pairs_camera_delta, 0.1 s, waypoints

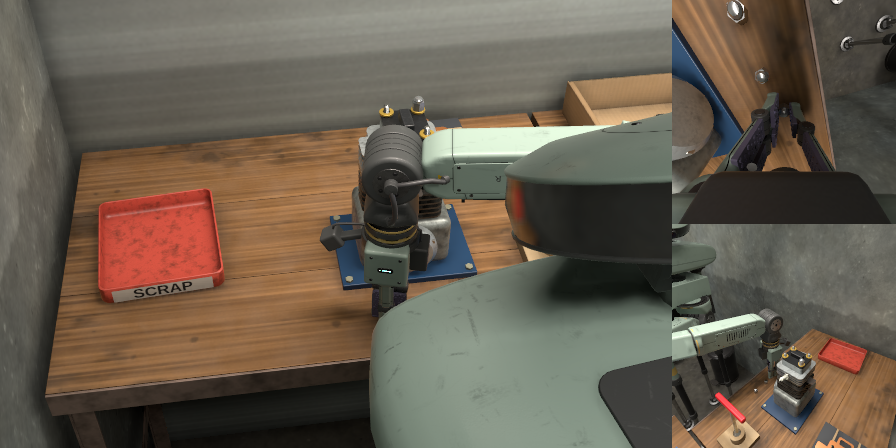R 68 118 1110, 2 75 66, -18 65 -74, 13. Base. Camera 846, -2 -75 -66

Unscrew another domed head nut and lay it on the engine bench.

position x=+0 y=+0 z=-1 rotation rx=+0.0 ry=-0.1 rz=+0.0 grip=+13 | base forward=+0 left=+0 turn_left=+0.0
